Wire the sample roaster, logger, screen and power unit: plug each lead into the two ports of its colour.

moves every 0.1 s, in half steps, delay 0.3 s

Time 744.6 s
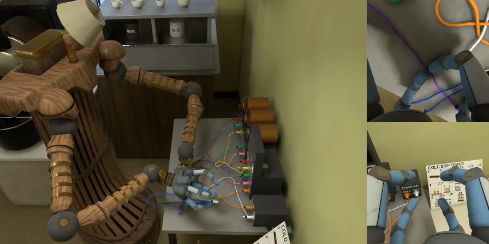C539 R522768453594518472468570436075t500452679i548500679m500547679r452500679e380744402 L493830510500600499600500494012t500516662i646500658m500485662r359500662e502740613

Lt500496501m500504501
Lt500495500m500504500
L499502502t500496501m500504501
Lt500496501m500504501
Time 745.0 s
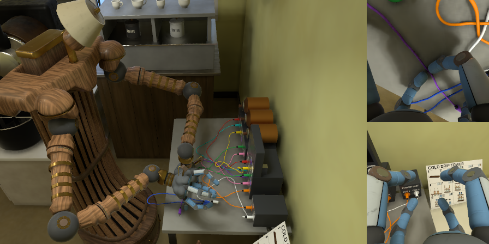C539 R522768453594518472468570436075t500452679i548500679m500547679r452500679e380744402 L493830510500600500600500494009t500514662i646500657m500486662r353500657e502740613

Lt500496501m500504501
Lt500497498i499500501m500505496r501500501
Lt500487489i496500504m500520483r505500504
Lt500478479i493500506m500532467r507500506
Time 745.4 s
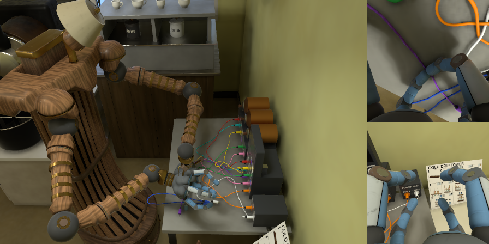C539 R522768453594518472468570436075t500452679i548500679m500547679r452500679e380744402 L493830510500600500600500494000t500509662i646500657m500491662r354500657e502740613

L498500504t500476476i492500506m500535461r508500506
L498490506i492500506m500534462r508500506
L499476508i492500506r508500506
L499452513i492500505r508500505
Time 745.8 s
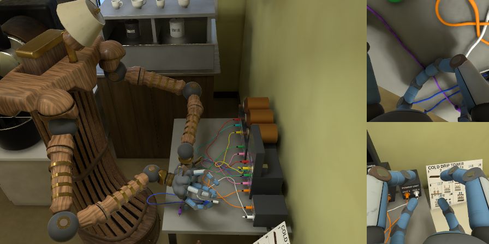C539 R522768453594518472468570436075t500452679i548500679m500547679r452500679e380744402 L493830510500600500600500494000t500507662i641500662m500492662r359500662e502740613

L499436522i492500505r508500505
L496440544i492500505r508500505
L492456564i492500505r508500505e507478555
L492476579i492500505r509500505e503482569
